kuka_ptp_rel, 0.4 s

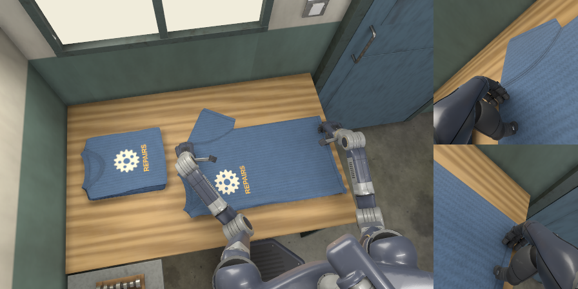R joints 44 39 -43 76 27 -68 0, 600 -320 18, 0 0 -100, 100 0 0, 45, tips 15 17 124, 21 77 126, 4 77 126, -12 78 122, -28 79 110. L joints -15 38 45 78 -8 -73 -31, 599 287 16, 0 0 -100, -100 0 0, 45, tips 15 -17 125, 21 -76 126, 4 -76 125, -13 -77 122, -27 -80 110. Torso joints 510. Base. Camera 103 273 1314, 38 -8 -92, -16 -99 2

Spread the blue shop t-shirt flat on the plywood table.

R: PTP_REL {A1 0.43, A2 -0.78, A3 0.08, A4 0.19, A5 0.08, A6 1.01, A7 -0.50}
R: GRIP(44.9)
L: PTP_REL {A1 -0.08, A2 0.11, A3 -0.17, A4 0.21, A5 -0.44, A6 -0.22, A7 0.24}
L: GRIP(45.3)
L: SET_thumb({thumb_x 0.1, thumb_y -0.4, thumb_z -1.1})
L: SET_middle({middle_x 0.1, middle_y -1.1, middle_z -0.3})
